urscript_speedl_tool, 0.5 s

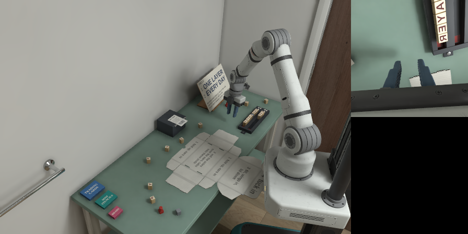R 318 1052 1474, -5 100 -6, 68 -1 -73, 31. Base. Camera 1123, 0 59 81, 100 -1 0

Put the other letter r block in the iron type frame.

speedl(in_tool([-0.237, -0.140, 0.019, 0.00, 0.12, 0.32]), a=5)
rq_move(184)
set_base([0.000, 0.000, 0.000])
